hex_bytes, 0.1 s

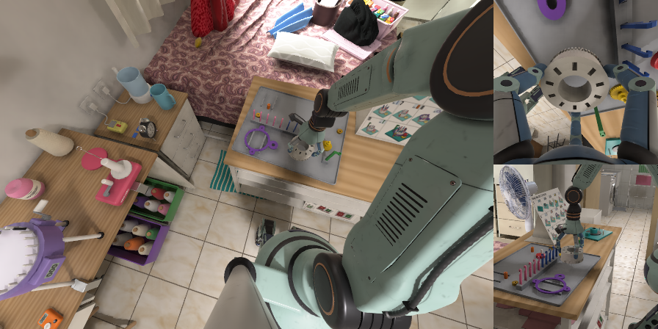R 233 612 320, 0 100 0, 95 0 33, 92, tips 0 -55 146, 46 27 146, -47 27 146. Base. Camera 704, 0 93 36, 100 0 0

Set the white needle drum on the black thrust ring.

7E881F6FD80080080073D800800800800800800800800800800800800
